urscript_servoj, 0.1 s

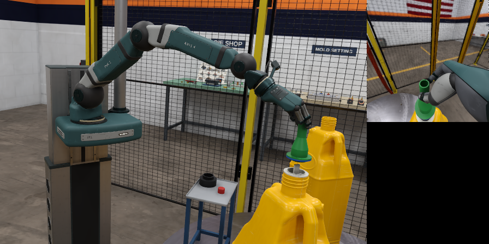R joints -29 42 65 21 54, 731 410 1242, 14 63 -76, 98 -20 1, 11, tips 15 27 124, 15 62 125, 7 44 63. Torso joints 744. Base. Camera 1325 -381 1458, -81 53 -24, 53 85 6
servoj([-0.5022, 0.7282, 1.1326, 0.3590, 0.9458])
rq_move(226)
set_thumb([0.015, 0.027, 0.124])
set_index([0.015, 0.062, 0.125])
set_middle([0.007, 0.044, 0.063])
set_torso([0.744])
set_base([0.000, 0.000, 0.0000])

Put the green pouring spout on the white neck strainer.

servoj([-0.5023, 0.7271, 1.1341, 0.3583, 0.9457])
rq_move(255)
set_thumb([0.018, 0.040, 0.121])
set_index([0.018, 0.050, 0.122])
set_middle([0.007, 0.045, 0.062])
